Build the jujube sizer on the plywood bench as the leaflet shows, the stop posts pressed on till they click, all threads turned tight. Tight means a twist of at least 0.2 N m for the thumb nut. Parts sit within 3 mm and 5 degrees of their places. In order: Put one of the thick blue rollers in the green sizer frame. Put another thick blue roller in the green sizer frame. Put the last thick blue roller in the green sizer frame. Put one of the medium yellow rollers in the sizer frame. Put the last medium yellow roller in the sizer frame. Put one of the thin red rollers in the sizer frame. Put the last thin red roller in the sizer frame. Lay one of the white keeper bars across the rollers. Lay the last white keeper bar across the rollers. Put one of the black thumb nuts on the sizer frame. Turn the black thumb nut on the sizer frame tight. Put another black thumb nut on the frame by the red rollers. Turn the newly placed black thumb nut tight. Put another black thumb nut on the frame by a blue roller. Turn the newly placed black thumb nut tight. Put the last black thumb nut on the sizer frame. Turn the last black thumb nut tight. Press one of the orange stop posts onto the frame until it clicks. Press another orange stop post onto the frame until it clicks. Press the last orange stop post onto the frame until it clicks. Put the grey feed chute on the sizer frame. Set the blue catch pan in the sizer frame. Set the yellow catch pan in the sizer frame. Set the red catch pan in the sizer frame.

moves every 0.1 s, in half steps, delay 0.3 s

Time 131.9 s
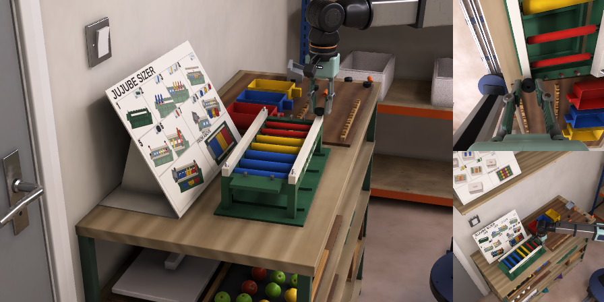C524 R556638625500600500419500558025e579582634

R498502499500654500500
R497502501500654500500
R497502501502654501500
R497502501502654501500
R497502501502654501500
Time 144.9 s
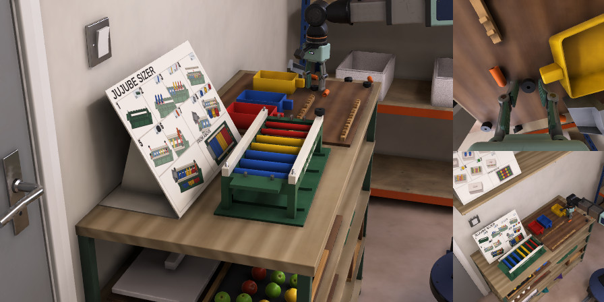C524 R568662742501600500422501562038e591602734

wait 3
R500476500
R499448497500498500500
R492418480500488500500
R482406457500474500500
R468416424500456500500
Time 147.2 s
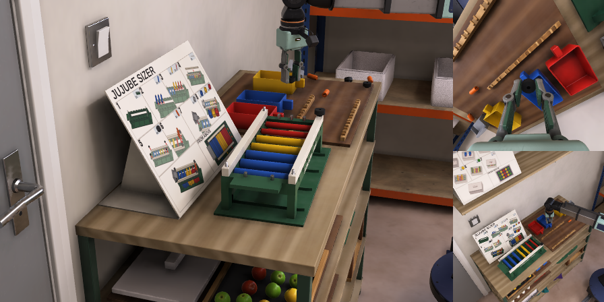C524 R541635679500600501422501438026e564579677

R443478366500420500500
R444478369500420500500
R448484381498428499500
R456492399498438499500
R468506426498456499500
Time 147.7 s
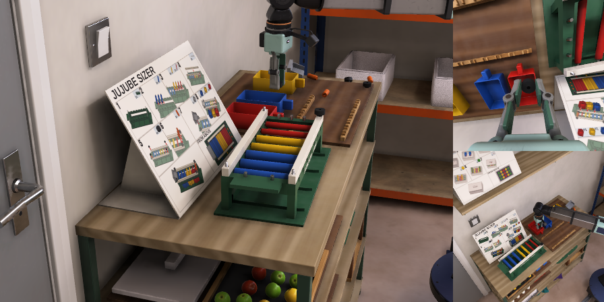C524 R530631653500600501466501406026e553575654

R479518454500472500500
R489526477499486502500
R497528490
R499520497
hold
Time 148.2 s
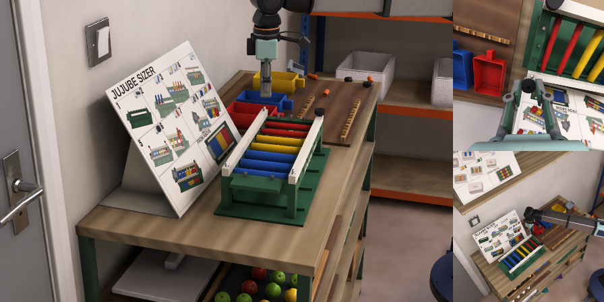C524 R522631636500600501500501400026e546576642

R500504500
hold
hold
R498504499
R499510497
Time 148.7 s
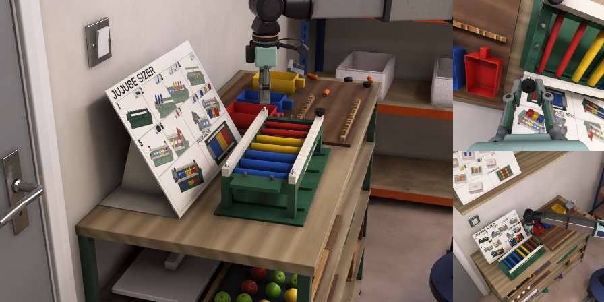C524 R522634635499600500502500400026e546578642

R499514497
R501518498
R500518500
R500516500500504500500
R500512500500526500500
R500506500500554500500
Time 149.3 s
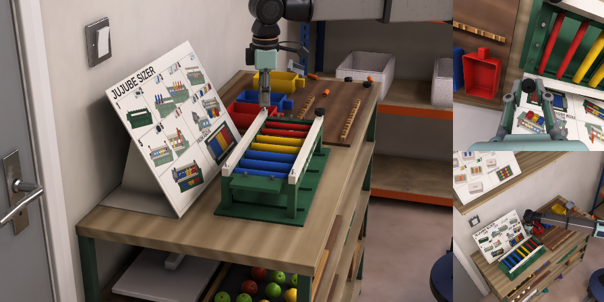C524 R522636635499600500502500400026e546580641

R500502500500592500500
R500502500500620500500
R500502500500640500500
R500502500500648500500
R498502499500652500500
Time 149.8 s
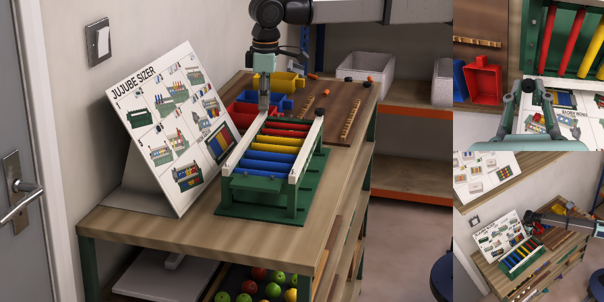C524 R522637635500600500471500404025e546581642

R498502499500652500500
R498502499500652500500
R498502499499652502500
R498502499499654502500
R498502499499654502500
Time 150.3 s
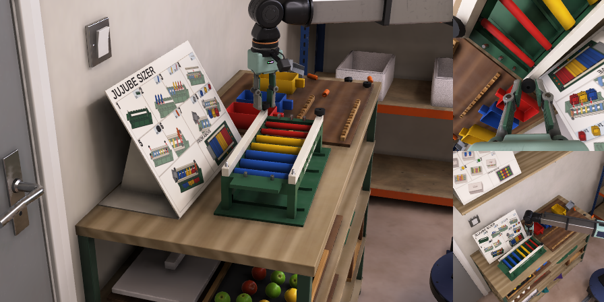C524 R522637635500600501404500472025e546581641

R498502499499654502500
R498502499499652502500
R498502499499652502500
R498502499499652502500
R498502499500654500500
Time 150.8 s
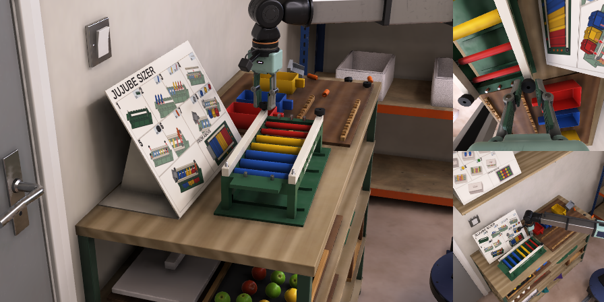C524 R522638635500600500427500568025e546581642

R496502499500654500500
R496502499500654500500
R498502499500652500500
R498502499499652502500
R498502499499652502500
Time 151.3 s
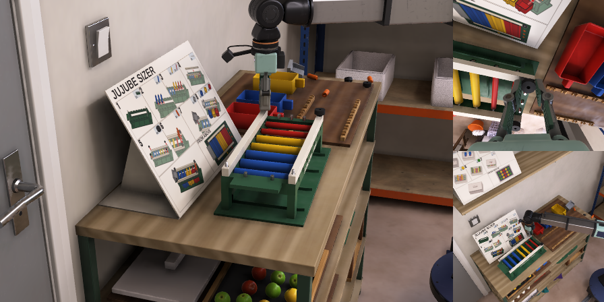C524 R522638635500600500520500598025e546582642

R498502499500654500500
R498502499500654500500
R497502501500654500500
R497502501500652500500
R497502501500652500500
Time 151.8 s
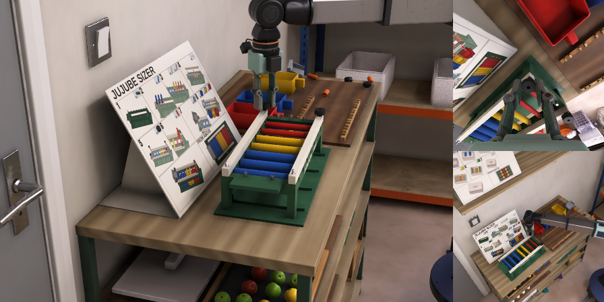C524 R522638635500600500594500533025e546582642

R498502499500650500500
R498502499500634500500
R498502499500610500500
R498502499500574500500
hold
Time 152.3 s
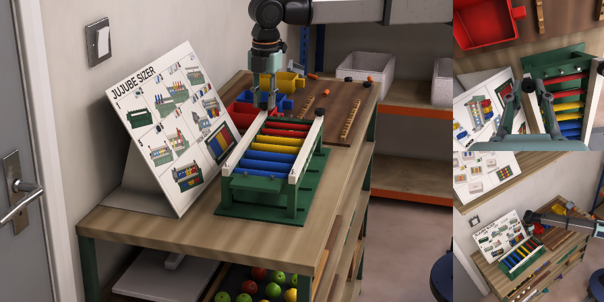C524 R522638635500600500577500437025e546582642

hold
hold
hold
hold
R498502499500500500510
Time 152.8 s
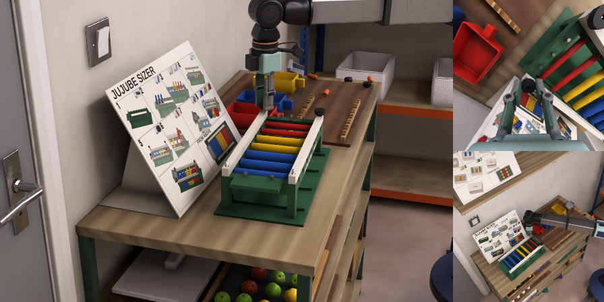C524 R522638635500600500546500411025e546582642

R498502499500498500508
hold
hold
R502500501500496500500
R502500501500474500500
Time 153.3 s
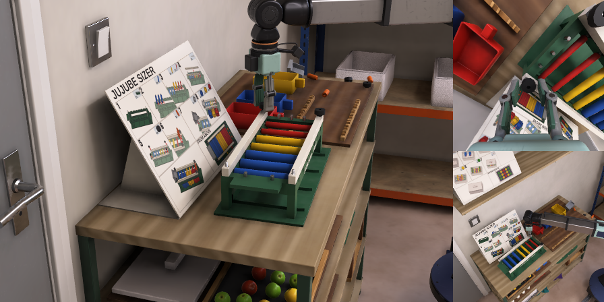C524 R522638635500600500545500411034e546582641

R502500501500444500500
R500500500500408500500
R500500500500378500500
R500500500500360500500
R500500500500352500500
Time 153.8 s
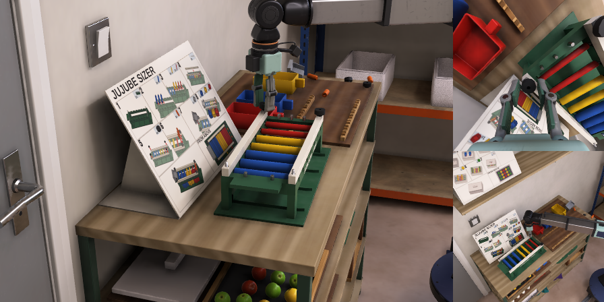C524 R522638635500600500565500424034e546582642

R500500500500348500500
R500500500500346500500
R500500500500346500500
R500498500500346500500
R500498500500346500500
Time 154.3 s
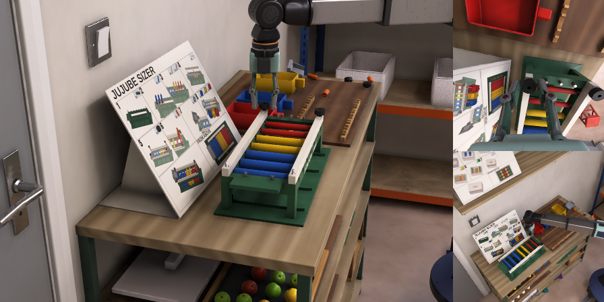C524 R522638635500600500599500511034e546582642

R500498500500346500500
R500500500500346500500
R500500500500346500500
R500500500502346501500
R500500500502348501500
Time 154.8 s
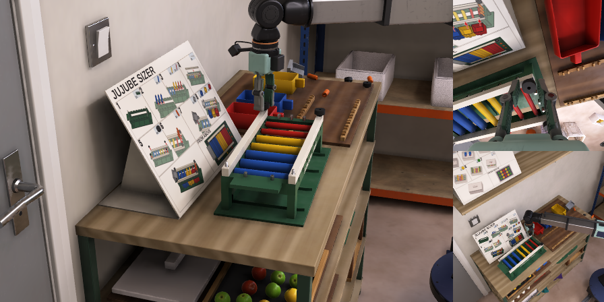C524 R522638635500600500541500591034e546582642

R500500500502348501500
R500500500501346498500
R500500500501346498500
R500500500501346498500
R500500500500346500500
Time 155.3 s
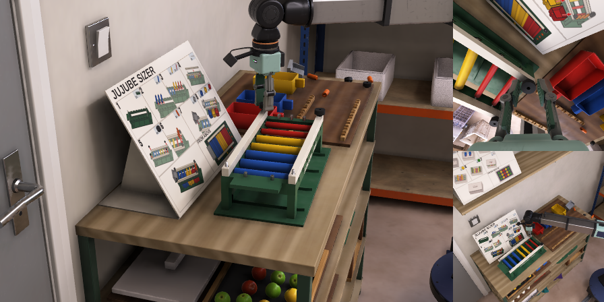C524 R522638635500600500443500582034e546582641

R500500500500346500500
R500500500500346500500
R500500500500346500500
R500498500500346500500
R500498500500348500500
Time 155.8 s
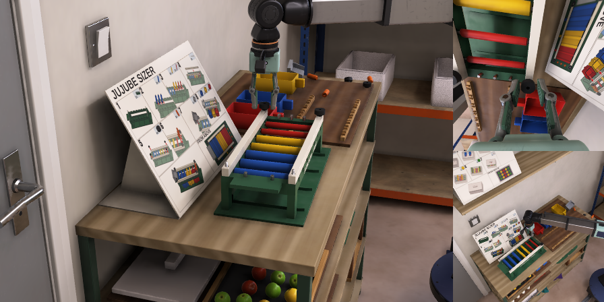C524 R522638635500600500400500492034e546582641

R500498500500348500500
R500500500500350500466
R500500500500366500500
R500500500500394500500
R500500500500452500500
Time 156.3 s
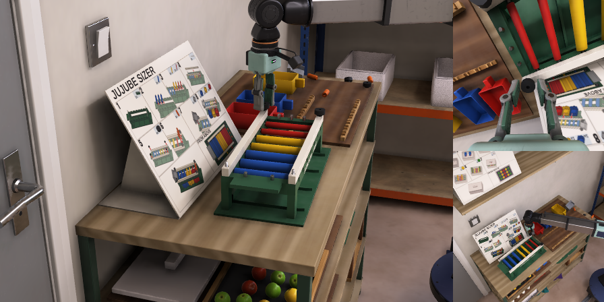C524 R522637635500600500455500410033e546581641

R500500500500514500500
R500500500500576500500
R500500500500618500500
R500500500500640500500
R500500500500648500500
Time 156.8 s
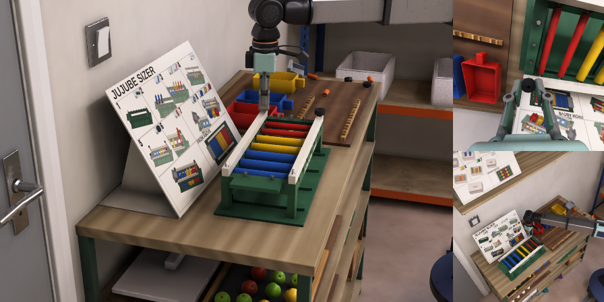C524 R522637635500600500482500402025e546581641

R501500498500652500500
R499500497499654502500
R499500497499654502500
R499500497499654502500
R499500497499654502500
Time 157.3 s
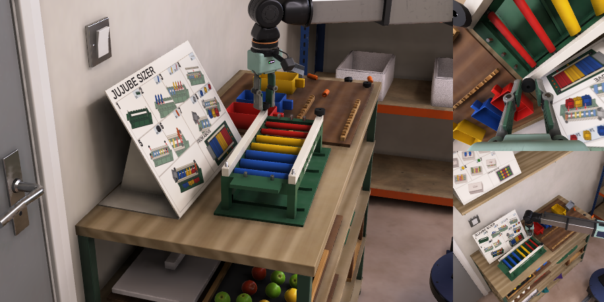C524 R522637635500600501408500460025e546581641

R498500499499654502500
R498500499499654502500
R498500499499654502500
R498500499500654500500
R498500499500652500500
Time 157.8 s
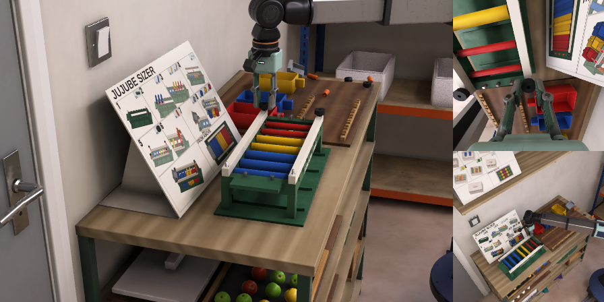C524 R522637635500600501419500559025e546581641

R498500499500652500500
R498500499499654502500
R498500499499654502500
R498500499499654502500
R498500499499654502500
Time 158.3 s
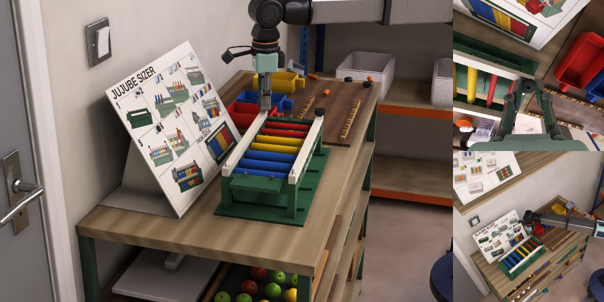C524 R522638635500600501509499600024e546581641

R498500499499654502500
R498500499499654502500
R498500499499654502500
R498500499499654502500
R498500499499654502500
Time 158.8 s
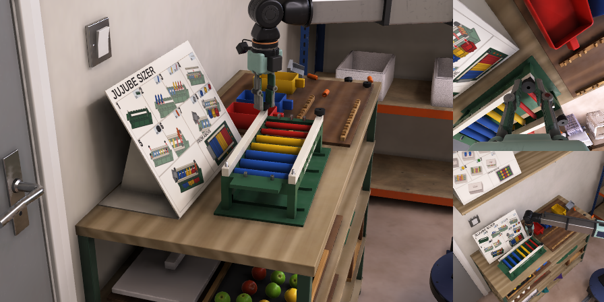C524 R522638635500600500590500543024e546582641

R498500499499654502500
R498500499499650502500
R498500499500634500500
R498500499500610500510
R498500499500574500500
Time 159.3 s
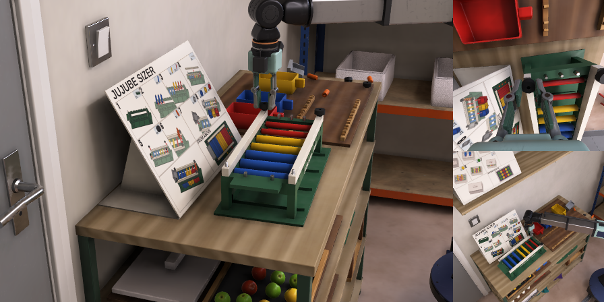C524 R522638635500600500578500437024e546582642

hold
hold
R500500500
hold
hold
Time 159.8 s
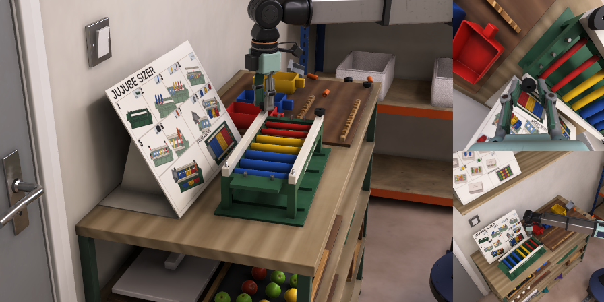C524 R522638635500600500546500411034e546581642

R500500500502474501500
R500500500502444501500
R500500500500406500500
R500500500500378500500
R500500500500360500500
R500500500500350500500
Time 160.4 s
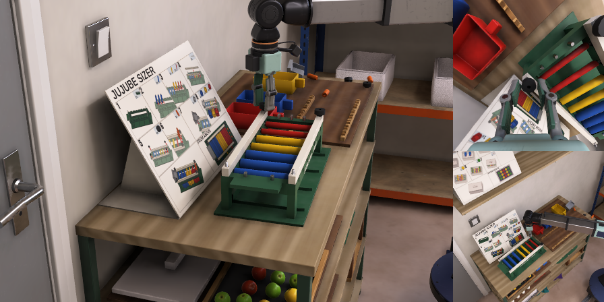C524 R522638635500600501565500424034e546582641

R500500500500348500500
R500500500500346500500
R500500500500346500500
R500500500501346498500
R500500500501346498500
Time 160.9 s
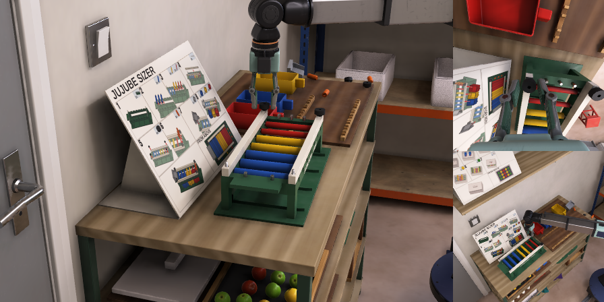C524 R522638635500600500599500511034e546582642

R500500500501346498500
R500500500500346500500
R500500500500346500500
R500500500500348500500
R500500500500348500500
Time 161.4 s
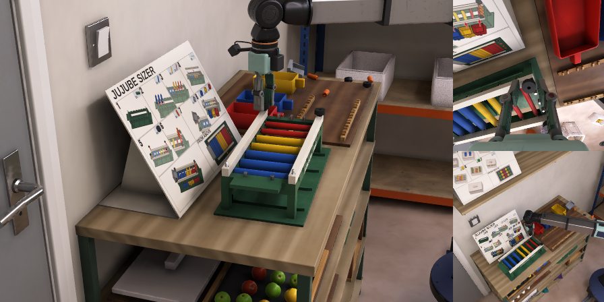C524 R522638635500600500541500591034e546582641

R500500500500346500500
R500500500500346500500
R500500500500346500500
R500500500500346500500
R500500500500346500500
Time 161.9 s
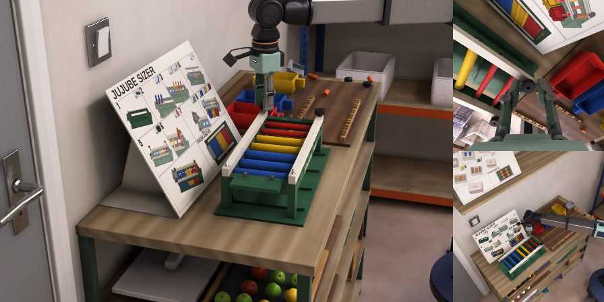C524 R522638635500600500442500582034e546582642

R500500500500346500500
R500500500500346500500
R500500500502348501500
R500500500502348501500
R500500500500346500500
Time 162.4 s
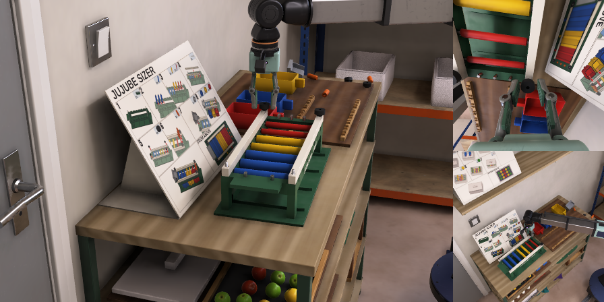C524 R522638635500600500400500492034e546581642

R500500500500346500500
R500500500500350500466
R500500500500366500500
R500500500500394500500
R500500500500452500500
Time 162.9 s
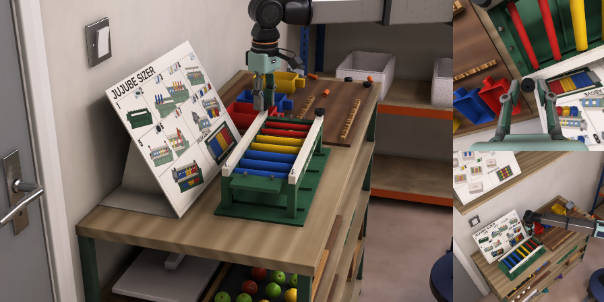C524 R522638635500600500456500410034e546581642

R500502500500516500500
R500502500500576500500
R500502500500616500500
R501502498500640500500
R501502498500648500500
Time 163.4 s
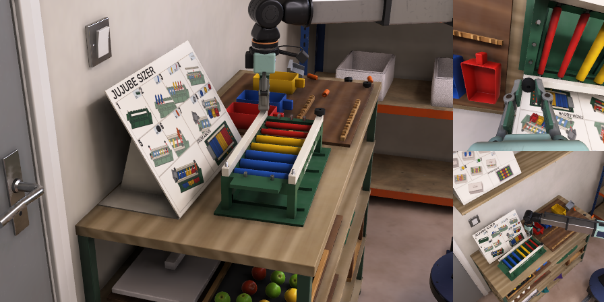C524 R522638635500600500481500402024e546582642

R501502498500652500500
R501502498500654500500
R499502497500654500500
R499502497500654500500
R499502497500654500500
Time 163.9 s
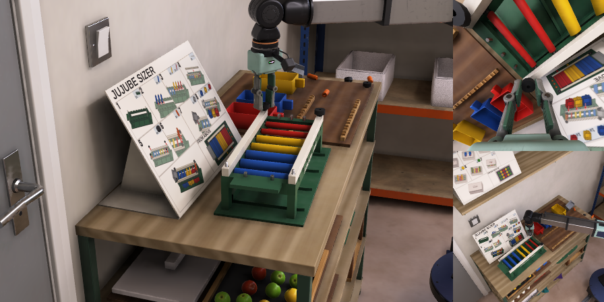C524 R522638635500600500408500460024e546582642

R499502497500654500500
R497502497499654502500
R497502497499654502500
R497502497499654502500
R496502499499654502500
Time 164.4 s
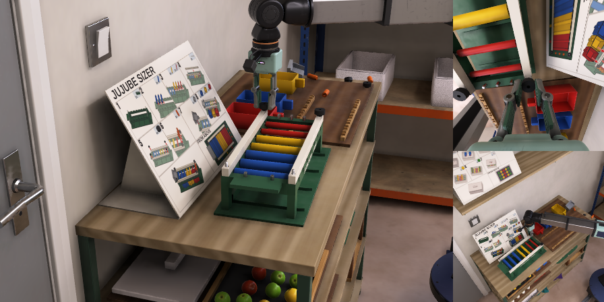C524 R522638635500600500419500559024e546582642

R496502499499654502500
R496502499499654502500
R496502499499652502500
R496502499499652502500
R496502500501654503500
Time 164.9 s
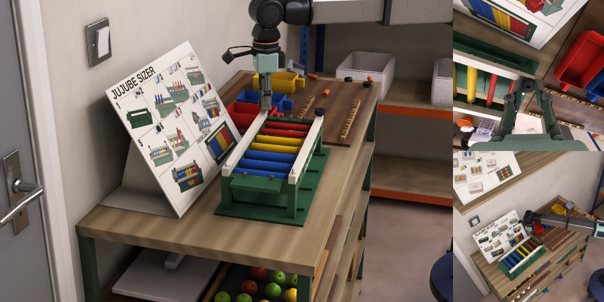C524 R522638635500600500509500600024e546582642

R496502500502654501500
R496502500502654501500
R497502501502654501500
R497502501502654501500
R497502501502654501500
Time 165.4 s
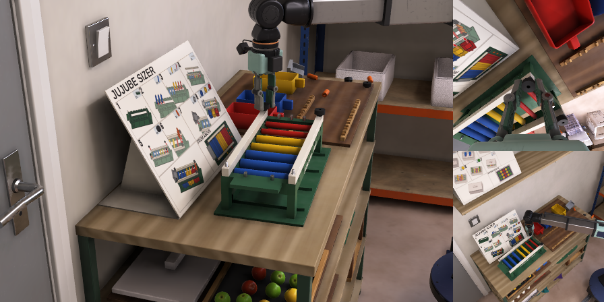C524 R522638635500600500590500543024e546582641

R497502501502654501500
R499502502500650500500
R499502502500634500500
R499502502502612501510
R499502502502574501500
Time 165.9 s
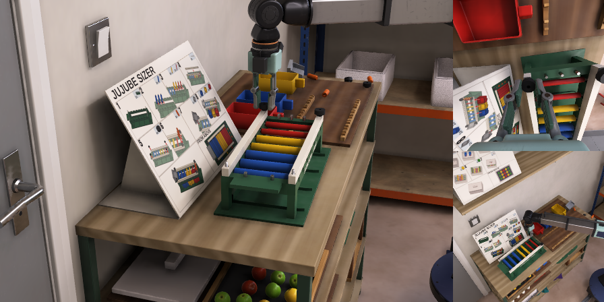C524 R522638635500600500583500445024e546582641

R500500500
hold
hold
R500500500
hold
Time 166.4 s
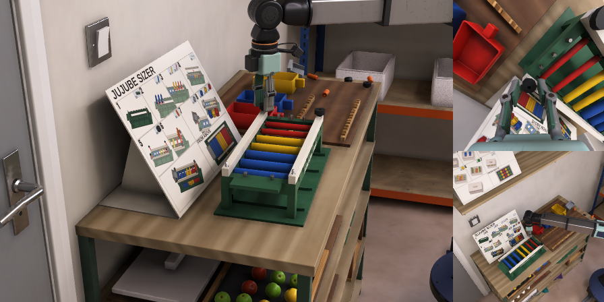C524 R522638635500600501546500411034e546582641

hold
R500500500500474500500
R500500500500444500500
R500500500500406500500
R500500500500378500500
R500500500500360500500
R500500500500352500500
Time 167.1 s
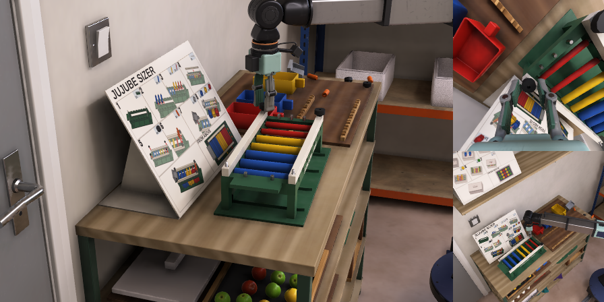C524 R522638635500600501559501420034e546582641

R500500500500348500500
R500500500501346498500
R500500500501346498500
R500500500501346498500
R500500500500346500500
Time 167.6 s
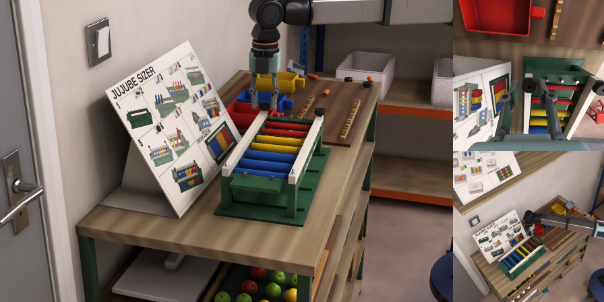C524 R522638635499600500600501501034e546582641

R500500500500346500500
R500500500500346500500
R500500500501346498500
R500500500501346498500
R500500500501346498500
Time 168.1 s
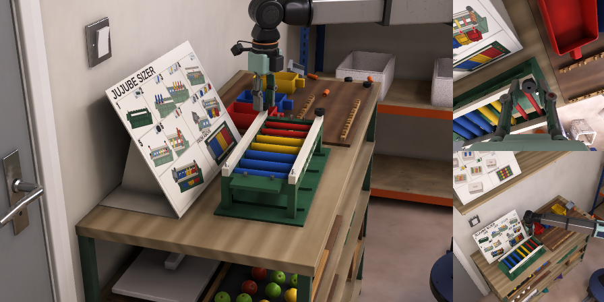C524 R522638635499600500550500587034e546582641

R500500500500348500500
R500500500500348500500
R500500500500346500500
R500500500500346500500
R500500500500346500500
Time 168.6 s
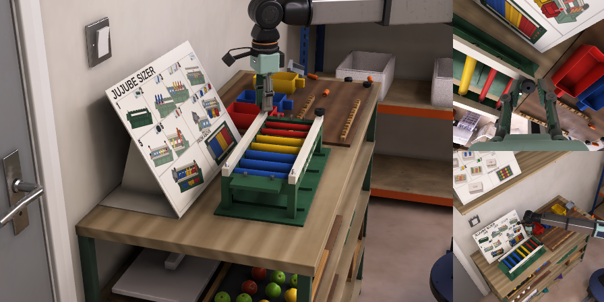C524 R522638635500600500451500587034e546582641

R500500500500346500500
R500500500500346500500
R500500500500346500500
R500500500500346500500
R500500500500346500500
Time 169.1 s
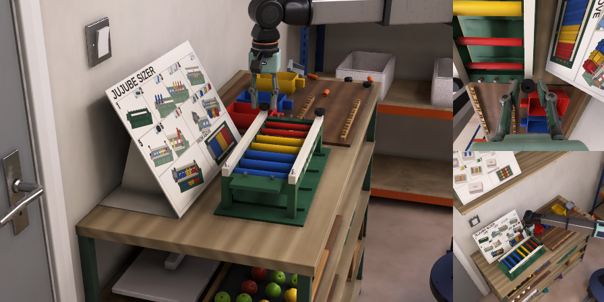C524 R522638635500600500400500502034e546582642

R500500500500348500500
R500500500500350500466
R500500500500366500500
R500500500500394500500
R500500500500454500500
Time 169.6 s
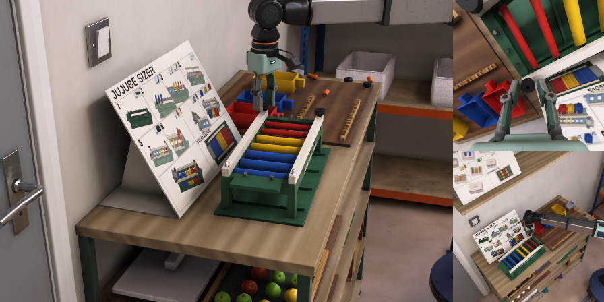C524 R522638635500600500447500415034e546582642

R500500500500516500500
R500500500500576500500
R500500500500616500500
R500500500500638500500
R500500500500648500500
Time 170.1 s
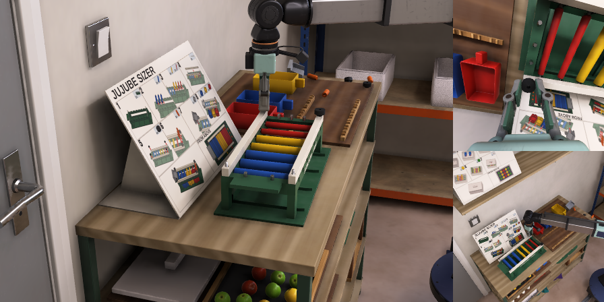C524 R522638635500600500487500401025e546582642

R501500498500652500500
R499500497500654500500
R499500497500654500500
R499500497500654500500
R499500497500654500500
